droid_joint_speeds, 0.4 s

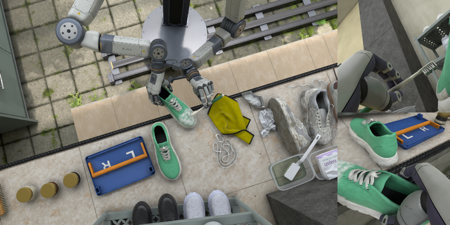R joints 81 30 -98 118 31 -84 138, 545 -29 41, 28 42 -86, 83 -55 0, 57, tips 15 12 124, 21 85 126, 4 84 125, -12 83 122, -27 83 109. L joints 13 12 -44 95 -103 -73 102, 579 148 71, 90 41 -10, -4 -15 -99, 6, tips 14 -34 124, 24 -55 126, 7 -54 124, -10 -43 56, -22 -41 51. Torso joints 515. Base. Camera 752 -11 1066, -13 0 -99, -5 100 0

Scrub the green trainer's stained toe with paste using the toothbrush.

[0.00, 0.00, 0.00, 0.00, 0.00, 0.00, 0.00, 0.56, 0.000, 0.000, 0.000, 0.000, 0.000, 0.000, 0.000, 0.000, 0.000, 0.000, 0.000, 0.000, 0.000, 0.000, 0.000, 0.00, 0.00, 0.00, 0.02, 0.03, 0.07, -0.14, 1.00, 0.000, 0.000, 0.000, 0.000, 0.000, 0.000, 0.000, 0.000, 0.000, 0.000, 0.000, 0.000, 0.000, 0.000, 0.000, 0.000, 0.000, 0.000, 0.000]
